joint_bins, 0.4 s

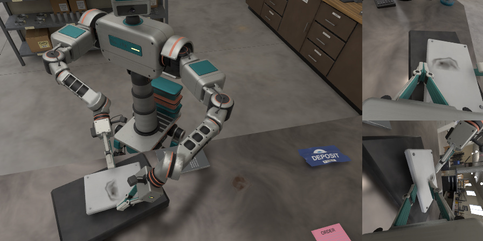R joints 91 -11 -98 73 -151 45 -38, 621 312 122, 57 66 -48, 32 36 88, 39. L joints 87 61 -85 69 -82 67 -63, 727 455 112, 52 -47 -71, -70 -72 -3, 0. Torso joints 336. Camera 934 797 947, -59 -33 -73, -51 86 3

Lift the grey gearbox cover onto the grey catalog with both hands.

131 133 130 154 141 117 117 60 125 189 129 208 104 101 196 1 128
